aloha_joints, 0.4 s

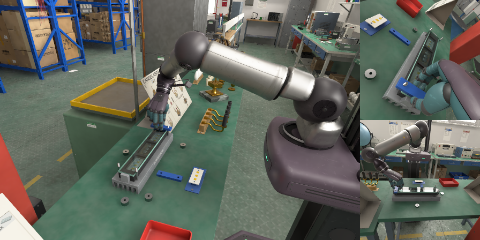R joints -1 75 -56 70 -98 -98 29, 554 -145 902, 0 2 -100, 1 100 2, 20, tips 15 27 125, 24 61 126, 7 61 126, -10 40 66, -21 39 59. Torso joints 751. Base. Camera 258 587 1376, 24 -84 -49, -95 -30 4
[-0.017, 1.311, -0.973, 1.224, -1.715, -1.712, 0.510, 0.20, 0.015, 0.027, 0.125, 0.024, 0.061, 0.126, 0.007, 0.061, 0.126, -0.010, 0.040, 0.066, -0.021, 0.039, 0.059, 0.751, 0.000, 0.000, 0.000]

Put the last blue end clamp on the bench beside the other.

[-0.016, 1.311, -0.973, 1.223, -1.716, -1.712, 0.509, 0.02, 0.016, 0.046, 0.120, 0.023, 0.051, 0.124, 0.006, 0.057, 0.123, -0.010, 0.040, 0.062, -0.021, 0.040, 0.056, 0.751, 0.000, 0.000, 0.000]
